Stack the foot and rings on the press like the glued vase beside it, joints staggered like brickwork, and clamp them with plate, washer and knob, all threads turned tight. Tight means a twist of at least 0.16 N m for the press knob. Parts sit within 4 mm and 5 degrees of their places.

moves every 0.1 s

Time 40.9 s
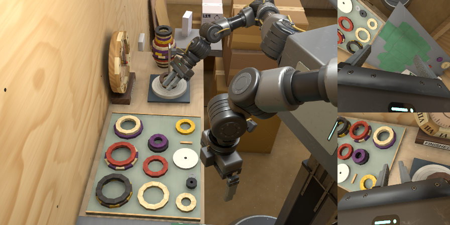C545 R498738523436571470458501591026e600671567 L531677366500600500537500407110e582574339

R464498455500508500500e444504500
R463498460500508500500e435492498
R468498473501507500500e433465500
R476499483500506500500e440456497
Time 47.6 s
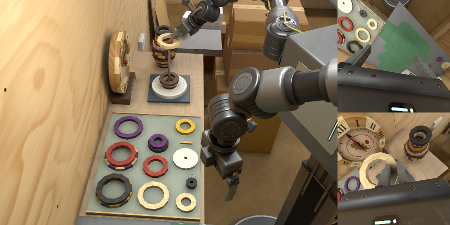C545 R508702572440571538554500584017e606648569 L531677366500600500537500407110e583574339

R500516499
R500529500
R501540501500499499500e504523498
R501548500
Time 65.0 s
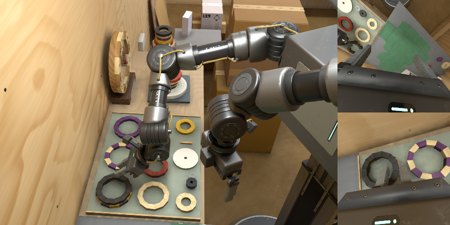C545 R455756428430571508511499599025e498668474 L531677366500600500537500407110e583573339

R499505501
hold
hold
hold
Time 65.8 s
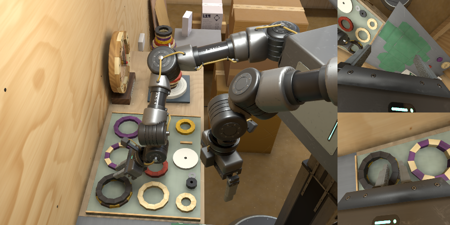C545 R453759429430571508510500599025e498670474 L531677366500600500537500407110e583573339

R494515501
R496512500
R499507500
hold
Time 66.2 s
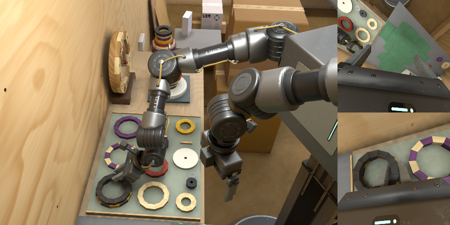C545 R452764429430571508510500599025e499672473 L531677366500600500537500407110e583573339

R500500500
R500499500500500500475
hold
R500500500
hold
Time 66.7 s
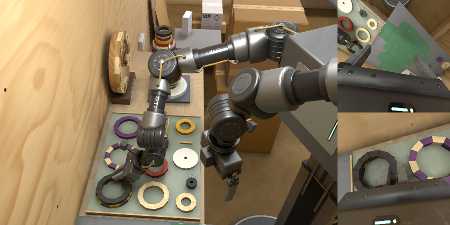C545 R452764429430571508510500599017e499672473 L531677366500600500537500407110e583573339

hold
hold
R500492500
R501483503
R504473513499498500500
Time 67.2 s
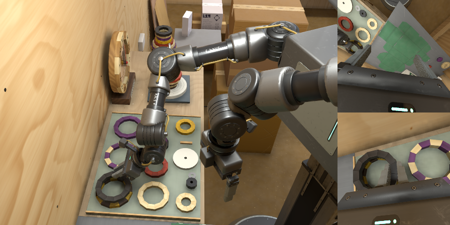C545 R452759430430571507510500599017e499671474 L531677366500600500537500407110e583573339

R508468525499497500500
R511469538500495500500
R513475547500494500500e505474556
R515479551500494500500e509475563
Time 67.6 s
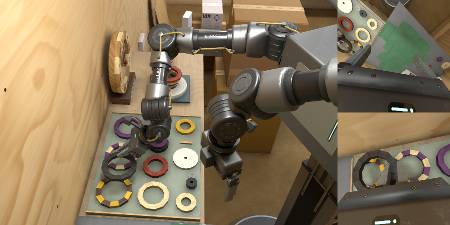C545 R457748446429571502503500600017e498661493 L531677366500600500537500407110e583574339

R515479550500494500500e516477565
R515479549500494500500e523480568
R515479549500494500500e533488574
R516479549500494500500e543496577
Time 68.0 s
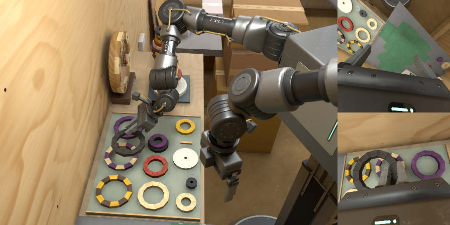C545 R463739466430571496494500600017e508653521 L531677366500600500537500407110e583574339

R515478549500493500500
R515478549500493500500
R514478549500493501500
R515478549500494501500
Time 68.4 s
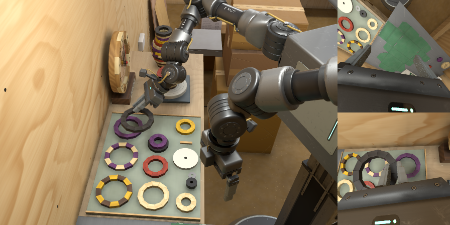C545 R469730487430571489484500599017e531651549 L531677366500600500537500407110e583574339

R515479549500494500500
R515479549500494500500
R515479549500494500500
R515478550500494500500
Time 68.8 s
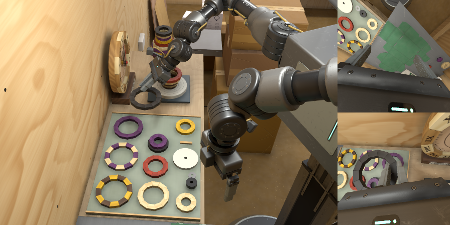C545 R476721507431571483475500597017e559652565 L531677366500600500537500407110e583574339

R515479549500493500500e562509517
R515479549500494500500e556510511
R515479548500494500500
R515479549500494500500
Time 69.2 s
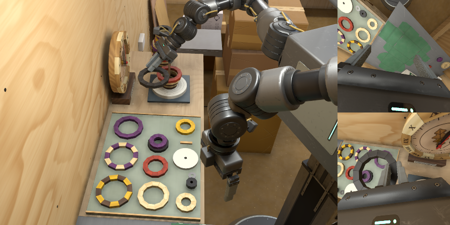C545 R482712528433571476466500594017e582655570 L531677366500600500537500407110e583573339

R515479549500494500500
R515479548500494500500e525498501
R515479549500494500500e521497500
R515480549500494500500
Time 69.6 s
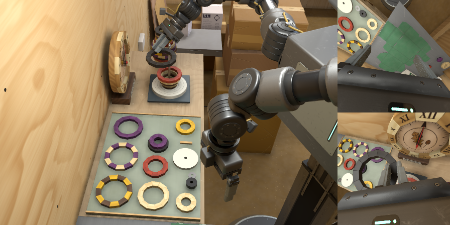C545 R489703549436570470458500591017e595655570 L531677366500600500537500407110e583574339

R515482549500495500500
R514487549500496500500
R513492547
R510501535
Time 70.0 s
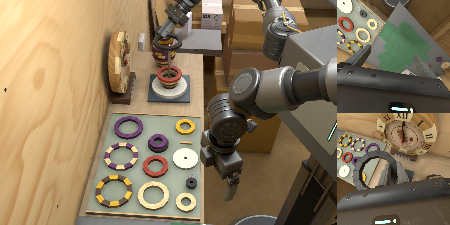C545 R495699568437570467453500589017e598649570 L531677366500600500537500407110e583574339

R506507522501500500500e499501500
R503509511
R501506503
hold
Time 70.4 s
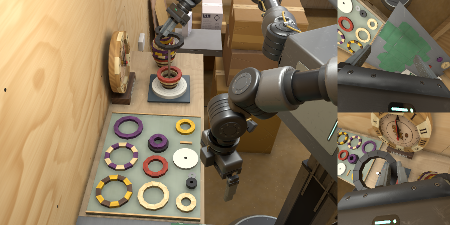C545 R496702573437571467453500588017e598649570 L531677366500600500537500407110e583574339

R500500499
hold
hold
R500508500
R500518500
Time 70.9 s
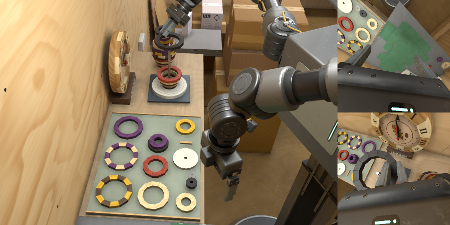C545 R496703573437571467453499588017e598650570 L531677366500600500537500407110e583574339

R500532500
R500544500500500499500
R501552500e494520499
R501554500e492523499
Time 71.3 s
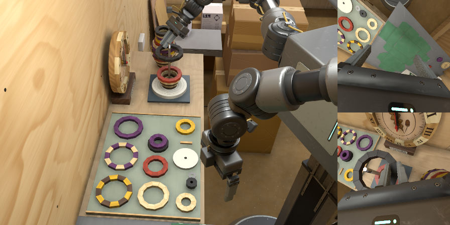C545 R496720573438571467453500588017e596656570 L531677366500600500537500407110e583574339

R501552500500500500500e490523499
R501548499e490520498
R501537499e492515498
R501526499e494512498
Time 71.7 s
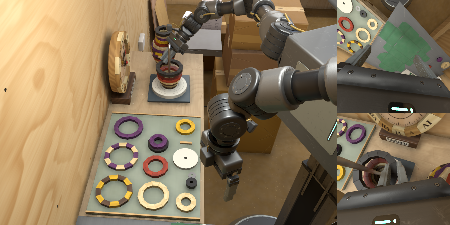C545 R496740573438571467453500588017e592664569 L531677366500600500537500407110e583574339

R501514500
R500507500500500500511
R501503500
hold
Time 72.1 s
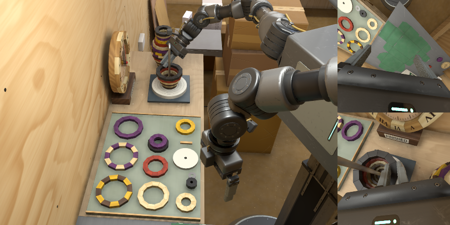C545 R496744573438571467453500588023e591666569 L531677366500600500537500407110e583573339

hold
hold
hold
R503492501
R506482503
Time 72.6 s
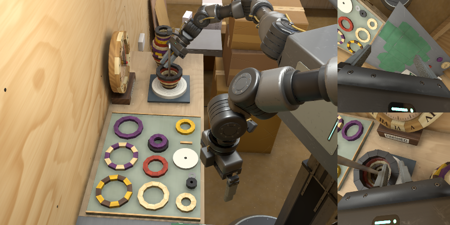C545 R496743573438571467453500588028e591666569 L531677366500600500537500407110e583573339

R512467506
R517456508
R520449510e524476501
R521447510e523476501
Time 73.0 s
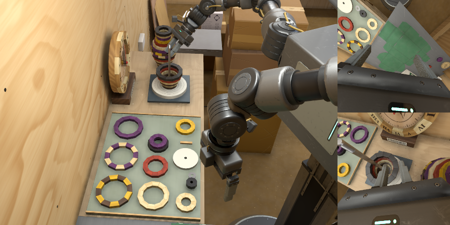C545 R502727576438571467453500588028e600657570 L531677366500600500537500407110e583574339

R520446511e521474499
R520447510e519472497
R519448510e517472498
R518451507500499500497e513474496
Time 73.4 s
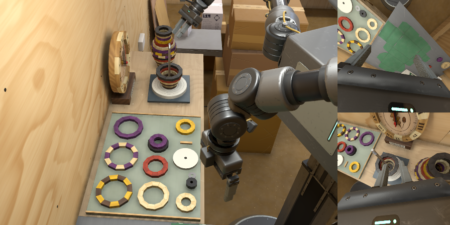C545 R511705581438571467453500588028e608646569 L531677366500600500537500407110e583574339

R511462499
R501478487
R489496473
R480511462
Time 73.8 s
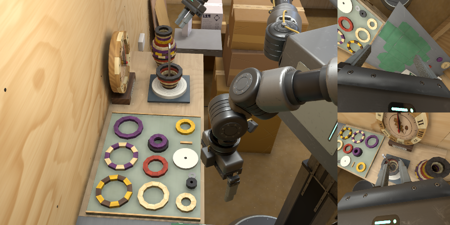C545 R512695576438571467453499588025e611642568 L531677366500600500537500407110e583573339

R475519455499499500500
R474521453
R474520452e483518504
R474520452e479517503
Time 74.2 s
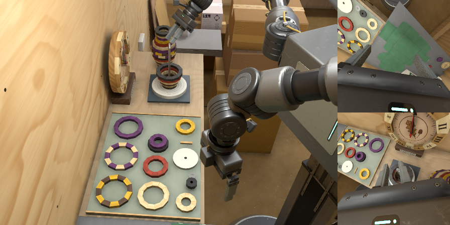C545 R501703557438571466452500588025e606649569 L531677366500600500537500407110e583574340

R474520452e474516503
R474520453500499500500
R474521452
R474521453500499500500
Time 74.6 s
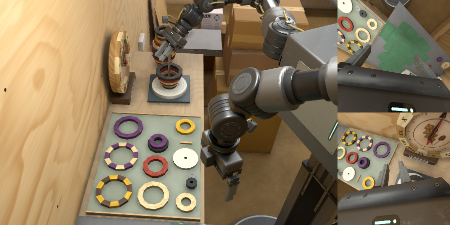C545 R490712537439571466451500587025e594654570 L531677366500600500537500407110e582573339

R475520453e461504499
R475520452e457504497
R475520452500499501500
R474519453
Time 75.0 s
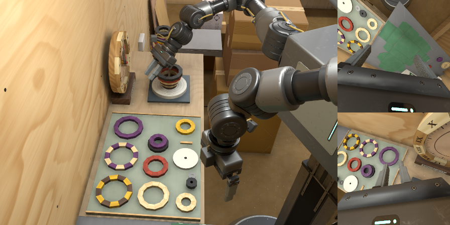C545 R479720517439571465450500587025e575655569 L531677366500600500537500407110e583573340

R475521454
R474521453
R474521453500499500500
R474520452
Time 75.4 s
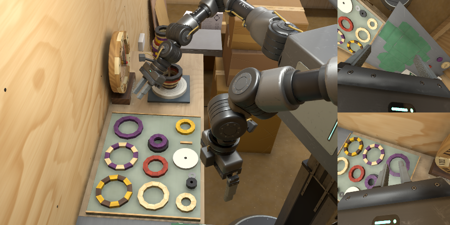C545 R468729498439571464450500586025e552652562 L531677366500600500537500407110e583573340

R475521452
R475522452
R475526456500499500500
R476530462
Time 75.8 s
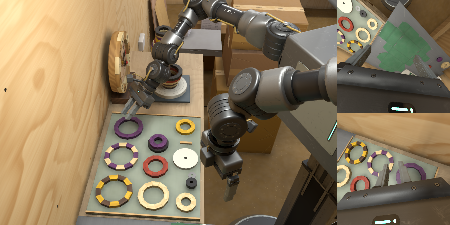C545 R458739478439571464449500586025e529654548 L531677366500600500537500407110e583573340

R480538471
R484543481
R489539490
R493528496
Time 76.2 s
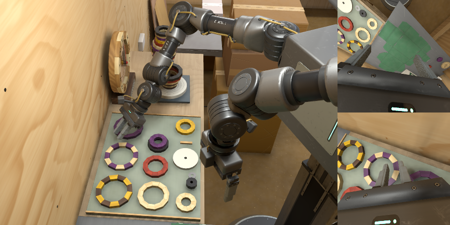C545 R450755469440571463448500586025e517662534 L531677366500600500537500407110e583573340

R496516499
R498508500
hold
R500501500
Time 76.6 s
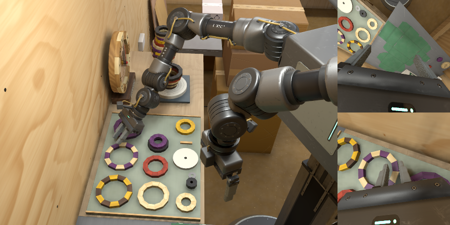C545 R449760468440571464448500586025e516666531 L531677366500600500537500407110e583573339

hold
hold
R498505498
R495511497
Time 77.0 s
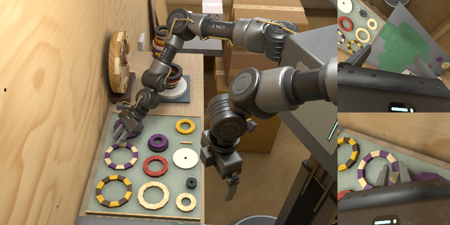C545 R448761468440571463448500586025e516666531 L531677366500600500537500407110e583573339

R494516496
R495516497
R497512498
R498506499
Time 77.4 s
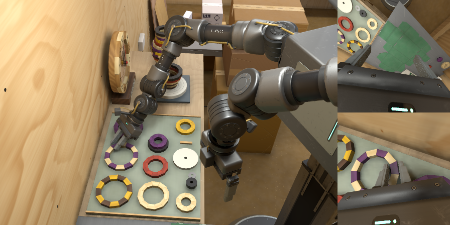C545 R446767467440571464448500586025e514670527 L531677366500600500537500407110e583573339

R500502500
hold
hold
R500500500500500500475
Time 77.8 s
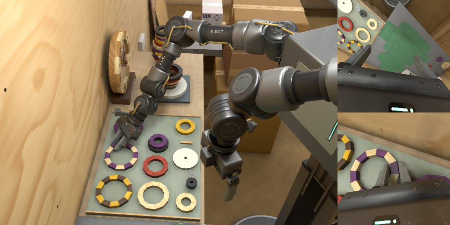C545 R446767467439571464448500586025e514671526 L531677366500600500537500407110e583573339

hold
hold
hold
hold
hold
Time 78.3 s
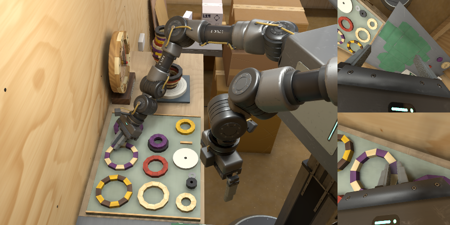C545 R446768467439571464448500586017e514671526 L531677366500600500537500407110e583573339

R500491500
R501481502
R505469512500499500500e508476520
R511463523500498500500
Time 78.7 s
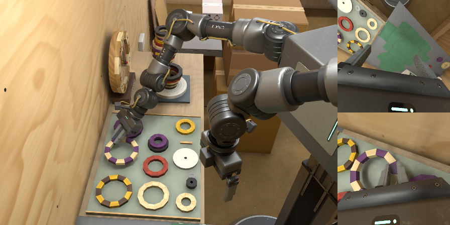C545 R448759470440571463448500585017e515666530 L531677366500600500537500407110e583574339

R516462535500498500500
R519466541499497500500
R520469544499497500500
R520470544500497500500
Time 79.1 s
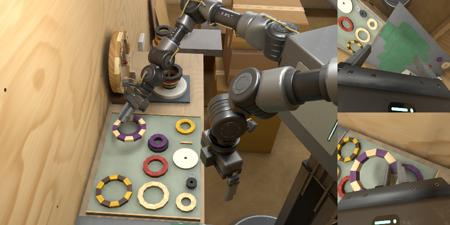C545 R455745487441571461444500583017e529657547 L531677366500600500537500407110e583574339

R520469544500497500500
R519469543500497500500
R519469544500497500500
R520469544500497500500
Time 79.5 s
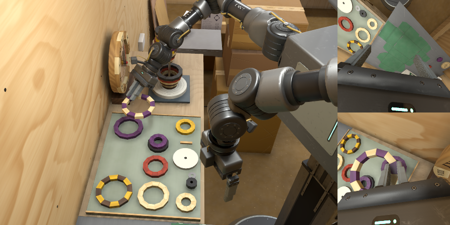C545 R463732505443571458441500581017e549653561 L531677366500600500537500407110e583574339

R520469544500496499500
R520469544500497499500e542495516
R519469544500497500500e539496512
R519469544500497500500
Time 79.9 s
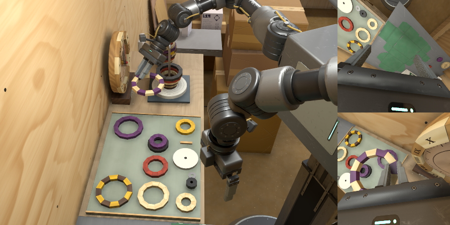C545 R472719523445571456437500578017e567651568 L531677366500600500537500407110e583573339

R518469544500497500500
R519469545500497500500
R519470544500497500500
R519471545500497499500
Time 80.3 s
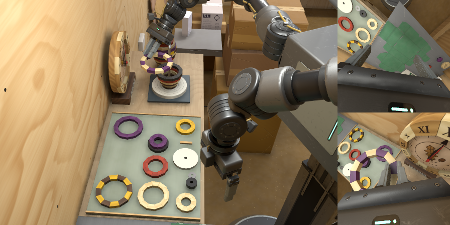C545 R480706542447570453434500575017e579649570 L531677366500600500537500407110e583573339

R519475547500498499500
R520481548500498500500e510491502
R520488548e506492499
R519494546
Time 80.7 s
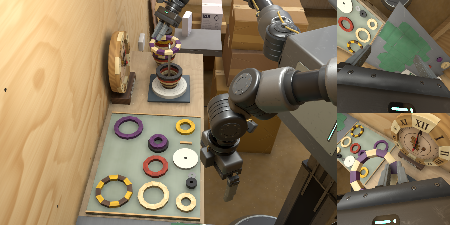C545 R489699562448570452432500573017e584646570 L531677366500600500537500407110e583574339

R515502537
R509508524
R504509511
R501506503
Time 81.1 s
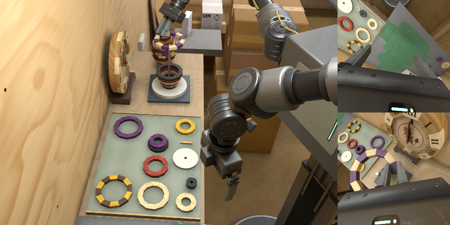C545 R492702571448571452432500573017e584643570 L531677366500600500537500407110e583574339

R500503500
hold
hold
R500506500
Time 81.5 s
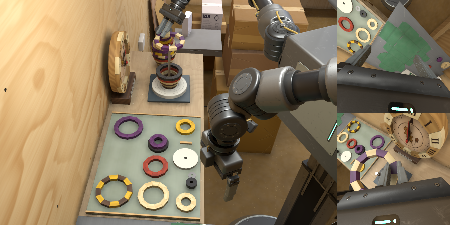C545 R492703571448571452432500573017e584644570 L531677366500600500537500407110e583574339

R500515500
R500529500
R501542500501500499500
R501549500
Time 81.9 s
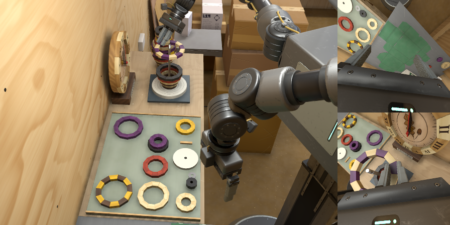C545 R492716571449571452432500573017e582647570 L531677366500600500537500407110e583574339

R500550500e493522498
R500548500e493523498 Le499500499
R501543500
R501532499
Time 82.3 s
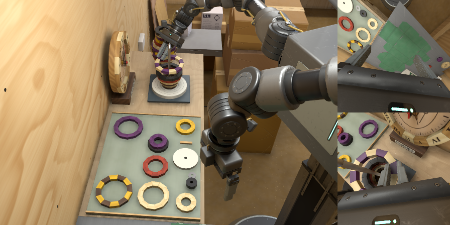C545 R492736571449571452432500573017e579656570 L531677366500600500537500407110e583573339

R502524499
R501512500
R501506500501501500511
hold
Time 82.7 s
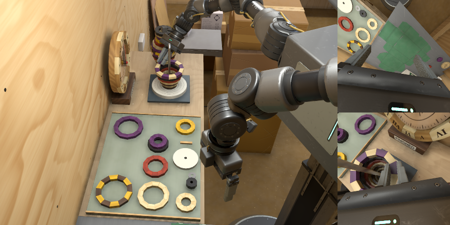C545 R493741571448572453432499574017e577658569 L531677366500600500537500407110e583574339

R501501500500500500500
hold
hold
hold
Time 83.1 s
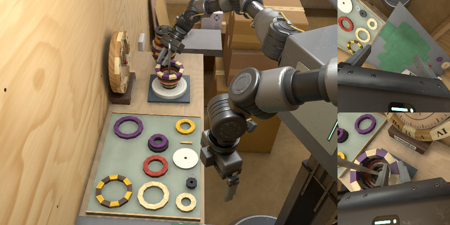C545 R493741571448571453432499573028e577658569 L531677366500600500537500407110e583574339

R500499499
hold
hold
hold
R502492502
